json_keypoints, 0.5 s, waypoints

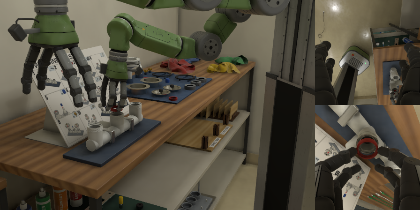R 504 -152 125, 17 2 -98, -13 99 0, 36, tips 18 -26 147, 18 26 146, -18 21 145, -18 -21 145. L 679 270 298, 0 0 -100, 62 -78 0, 126, tips 18 74 147, 18 -74 147, -18 -74 147, -18 74 147. Base. Camera 695 986 492, -28 -91 -31, -96 29 0
{"right": {"points": [483.5, -154.8, 242.7, 507.7, -180.0, 124.5, 500.6, -124.3, 124.5], "thumb": [18.4, -25.8, 146.5], "index": [18.4, 26.3, 146.4], "middle": [-18.4, 21.3, 145.5], "ring": [-18.4, -21.3, 145.5]}, "left": {"points": [679.2, 270.6, 417.7, 724.5, 213.2, 297.8, 633.6, 327.5, 297.6], "thumb": [18.4, 74.0, 146.6], "index": [18.4, -74.1, 146.5], "middle": [-18.4, -74.1, 146.5], "ring": [-18.4, 74.1, 146.5]}, "base": [0.0, 0.0, 0.000]}

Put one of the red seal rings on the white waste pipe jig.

{"right": {"points": [483.9, -154.9, 226.7, 507.2, -172.7, 108.5, 501.9, -131.7, 108.5], "thumb": [18.4, -23.8, 145.5], "index": [18.4, 22.3, 145.4], "middle": [-18.4, 21.0, 145.4], "ring": [-18.4, -21.0, 145.4]}, "left": {"points": [679.3, 270.7, 417.6, 724.6, 213.3, 297.7, 633.7, 327.6, 297.5]}, "base": [0.0, 0.1, 0.000]}
